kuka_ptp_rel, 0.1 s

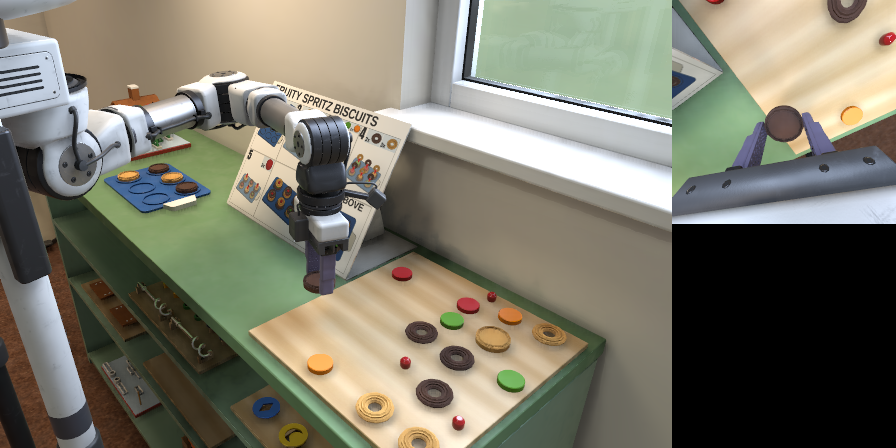R joints -12 91 86 127 85 93 93, 475 -300 80, -2 1 -100, -48 -88 0, 50. Torso joints 615. Camera -80 -787 560, 69 56 -46, 63 -77 0

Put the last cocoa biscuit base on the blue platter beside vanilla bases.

PTP_REL {A1 -4.29, A2 -0.08, A3 -0.20, A4 2.28, A5 -0.45, A6 0.17, A7 0.28}
GRIP(47.1)
